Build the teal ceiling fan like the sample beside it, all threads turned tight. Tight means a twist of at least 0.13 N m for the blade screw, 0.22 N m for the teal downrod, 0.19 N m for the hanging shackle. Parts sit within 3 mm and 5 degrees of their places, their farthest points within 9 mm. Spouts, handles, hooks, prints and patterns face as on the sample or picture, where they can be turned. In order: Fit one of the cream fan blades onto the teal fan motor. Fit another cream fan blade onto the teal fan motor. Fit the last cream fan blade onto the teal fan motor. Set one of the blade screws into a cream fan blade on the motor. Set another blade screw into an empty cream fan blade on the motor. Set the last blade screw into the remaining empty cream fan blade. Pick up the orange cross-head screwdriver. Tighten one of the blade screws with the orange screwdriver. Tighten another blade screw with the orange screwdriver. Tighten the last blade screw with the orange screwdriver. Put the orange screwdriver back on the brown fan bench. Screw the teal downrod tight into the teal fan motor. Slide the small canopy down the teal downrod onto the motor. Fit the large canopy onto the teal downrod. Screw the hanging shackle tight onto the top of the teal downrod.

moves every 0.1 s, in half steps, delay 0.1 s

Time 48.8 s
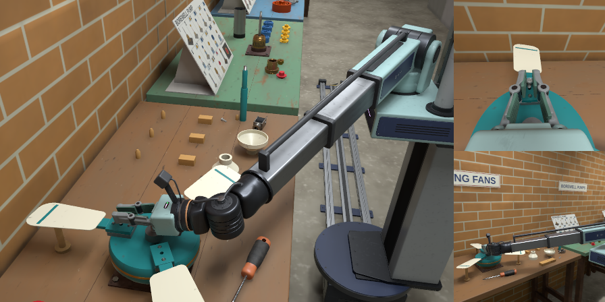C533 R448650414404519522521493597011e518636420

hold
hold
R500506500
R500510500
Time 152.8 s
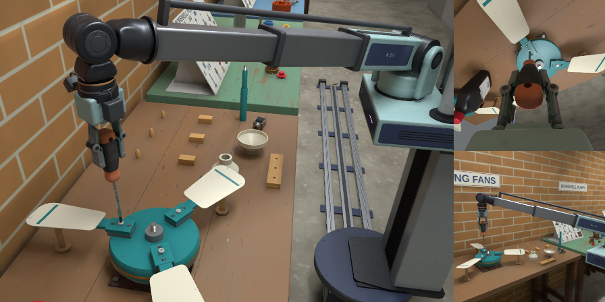C533 R445613415500600500560500580035e465561429

R502504502500570500500
R502504502500606500500
R502504502500630498500
R502504502500638498500
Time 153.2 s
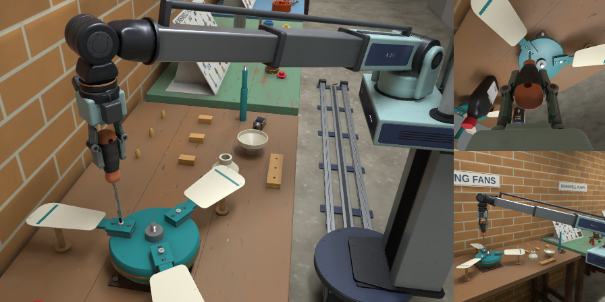C533 R445614415499600500580501560035e465562430

R504504502500642498500
R504504502500642498500
R506504501500644498500
R504504501500642498500
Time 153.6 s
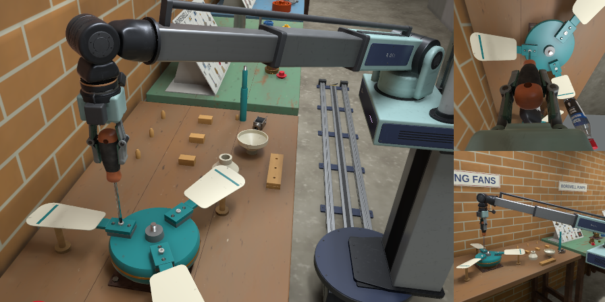C533 R446614416500600500599500484035e466562430

R504504499500642498500
R504504499500642498500
R504504497500644498500
R504504497500644498500
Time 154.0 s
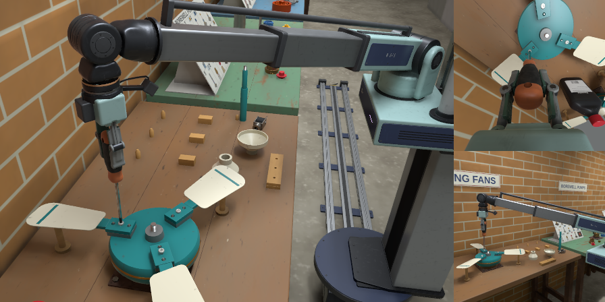C533 R446614416500600500555500416035e466562430

R502504496500642498500
R502504496500642498500
R501504494500642498500
R501504494500644498500
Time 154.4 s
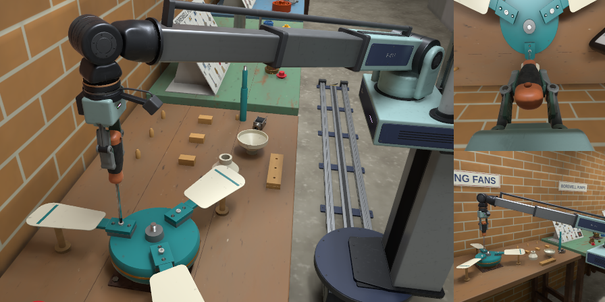C533 R447614415500600500476500403035e467562430

R499504494500644498500
R499504496500642498500
R499504496500642500500
R498504498500642500500
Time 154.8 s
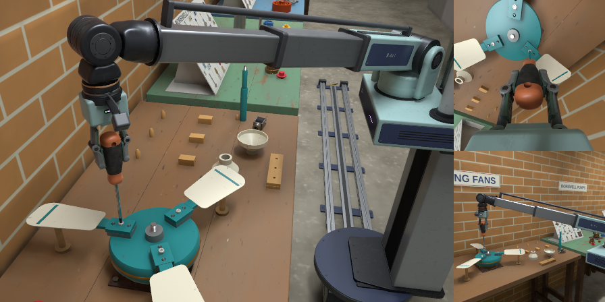C533 R447614414500600500412500453035e466562429

R498504498500642500500
R496504499500638498500
R496504499500616498500
R498504500500586498500
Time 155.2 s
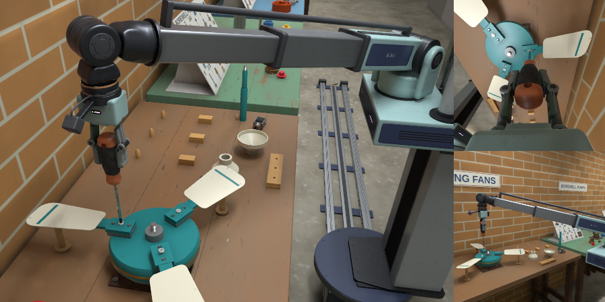C533 R446614414499600500405499532035e466562429

R500504500500552500500
hold
hold
hold
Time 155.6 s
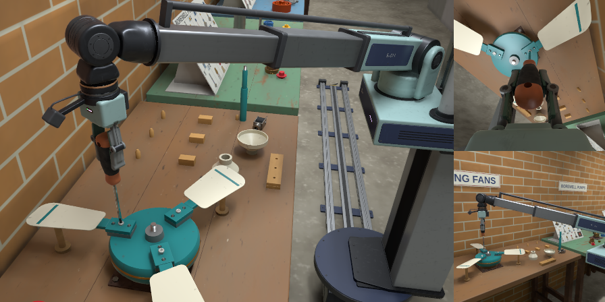C533 R446614414499600500424500565035e466562429

hold
R500498498500484498500
R500492498500462498500
R502490498500426498500
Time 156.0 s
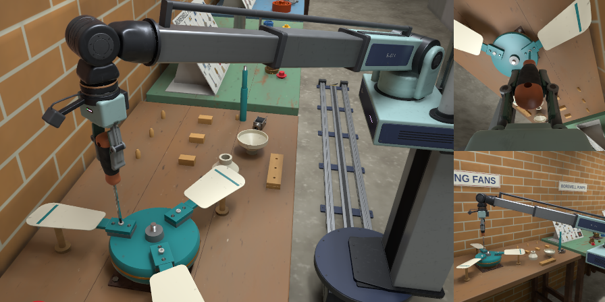C533 R446614414500600500422500562035e466562429

R504492499500394500500
R506496501500372500500
R504500502500362500500
R504500502500358500500
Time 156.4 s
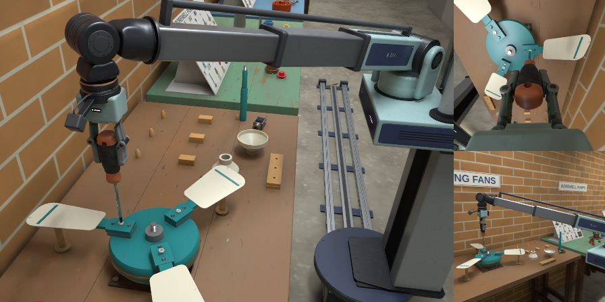C533 R446613414500600500400500506035e466561429

R504500502500358500500
R501500504500358500500
R501500504500358500500
R501498504500358500500
